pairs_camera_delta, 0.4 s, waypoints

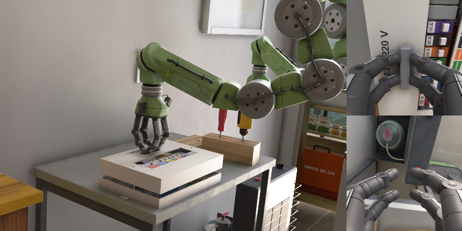R 333 -22 1899, -7 98 21, 90 16 -42, 14, tips 19 -15 146, 18 15 147, -18 15 147, -18 -16 147. L -66 90 1350, -4 98 19, 80 15 -58, 7, tips 18 12 145, 18 -11 146, -18 -11 146, -18 13 146. Base. Camera 1313, 8 -98 -21

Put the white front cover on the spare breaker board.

R: position x=+0 y=+0 z=+0 grip=-1 thumb thumb_x=+0 thumb_y=+0 thumb_z=+0 index index_x=+0 index_y=-1 index_z=+0 middle middle_x=+0 middle_y=+0 middle_z=+0 ring ring_x=+0 ring_y=+0 ring_z=+0 | L: position x=-1 y=+8 z=+2 rotation rx=-0.1 ry=+0.0 rz=-0.1 grip=-7 thumb thumb_x=+0 thumb_y=-28 thumb_z=-16 index index_x=+0 index_y=+39 index_z=-27 middle middle_x=+0 middle_y=+39 middle_z=-27 ring ring_x=+0 ring_y=-40 ring_z=-27 | base forward=+0 left=+0 turn_left=+0.0
